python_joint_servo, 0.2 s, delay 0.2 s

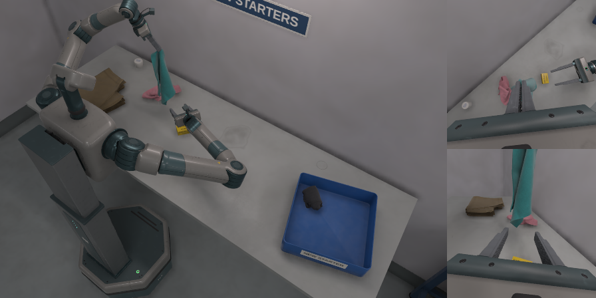R joints 61 55 -81 128 -139 22 -152, 561 -50 203, 44 82 -37, 88 -47 0, 71. L joints 100 34 -63 101 90 -100 34, 640 126 468, 35 -23 -91, -57 -82 0, 3. Torso joints 757. Base. Camera -422 -1023 1565, 52 35 -78, 59 -81 2
right.servo_j([1.062, 0.956, -1.415, 2.232, -2.424, 0.388, -2.646])
right.gripper.move(0.071)
left.servo_j([1.741, 0.593, -1.095, 1.769, 1.576, -1.741, 0.589])
left.gripper.move(0.003)
torso.move(0.757)
base.move(0.000, 0.000, 0.000)

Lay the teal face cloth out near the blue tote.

right.servo_j([0.943, 0.864, -1.295, 2.325, -2.627, 0.568, -2.486])
right.gripper.move(0.058)
left.servo_j([1.743, 0.592, -1.094, 1.766, 1.577, -1.743, 0.588])
left.gripper.move(0.000)
torso.move(0.755)
